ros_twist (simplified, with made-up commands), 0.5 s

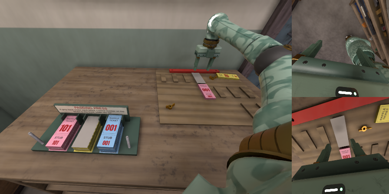R 476 -657 89, -1 0 -100, -62 -78 1, 62. L 320 403 58, 0 0 -100, 0 -100 0, 110. Base. Head -37 41. Camera 200 -51 385, 60 -45 -66, -60 -80 0

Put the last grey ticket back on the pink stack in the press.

right_twist: {linear: {x: -0.001, y: -0.010, z: -0.035}, angular: {x: 0.00, y: 0.00, z: 0.00}}
right_gripper: {position: 0.062}
left_twist: {linear: {x: 0.000, y: 0.000, z: 0.000}, angular: {x: 0.00, y: 0.00, z: 0.00}}
left_gripper: {position: 0.110}
cmd_vel: {linear: {x: 0.000, y: 0.000}, angular: {z: 0.000}}
head: {pan: 0.00, tilt: 0.00}
